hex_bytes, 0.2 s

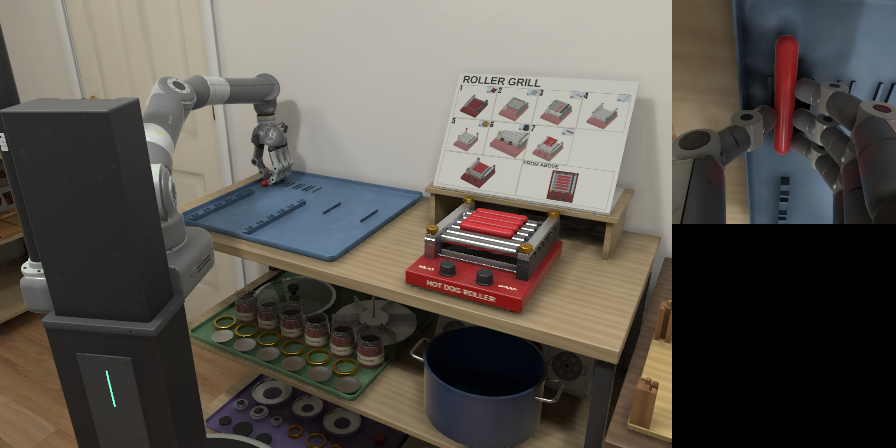R -237 590 1816, 0 100 0, 84 0 -55, 14, tips 0 -19 175, 30 18 178, 0 18 178, -30 18 178. Base. Camera 620, -2 39 92, 100 5 0

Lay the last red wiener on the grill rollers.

7F2821799800800800FF4800800800800800800800800800800800800800800800
